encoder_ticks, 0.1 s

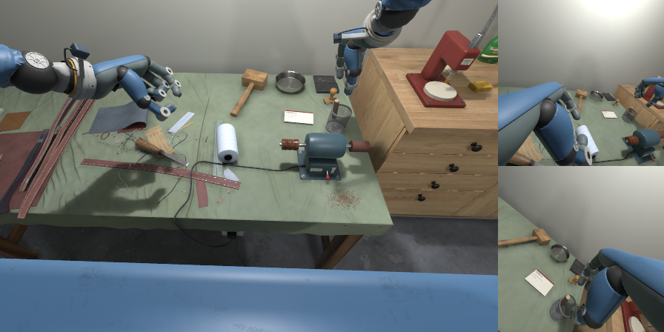R joints 127 -4 -5 86 -3 -2 2, 856 -302 257, 3 -12 -99, 100 1 3, 60, tips 26 32 198, 36 118 200, 7 118 200, -22 118 194. L joints 126 57 28 113 -28 1 4, 670 233 291, 0 -71 -71, -100 0 0, 26, tips 29 -39 176, 30 -111 179, 11 -70 119, -18 -64 106. Torso joints 323. Camera 97 5 740, 61 2 -79, 3 -100 0
3498,2008,1988,3028,2011,2024,2076,60,26,32,198,36,118,200,7,118,200,-22,118,194,3484,2697,2369,3336,1732,2054,2093,26,29,-39,176,30,-111,179,11,-70,119,-18,-64,106,323

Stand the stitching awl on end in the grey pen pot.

3511,2010,1992,3034,2009,2007,2073,60,26,32,198,36,118,200,7,118,200,-22,118,194,3484,2696,2368,3336,1732,2055,2093,25,29,-39,176,30,-111,178,11,-71,119,-18,-64,106,323
